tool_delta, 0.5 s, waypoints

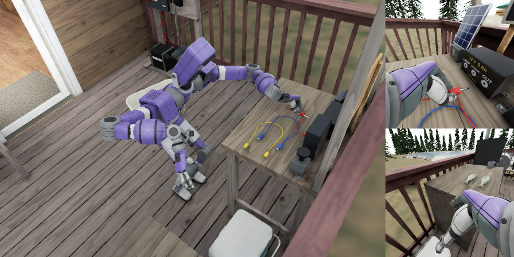R -94 1102 761, 54 82 -19, -32 0 -95, 96, tips 15 -12 123, 21 106 124, 4 106 125, -13 107 122. L 493 1193 1220, 39 82 -42, -72 -1 -70, 4, tips 17 -33 124, 16 -59 125, 7 -45 62, -10 -43 56. Base. Camera 1256, -7 72 69, 100 10 0

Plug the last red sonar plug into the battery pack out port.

R500500500500500500500t500500500i500500500r500500500 L530501531518500475496t503468485i506532483m500500500r500500500 B500500500
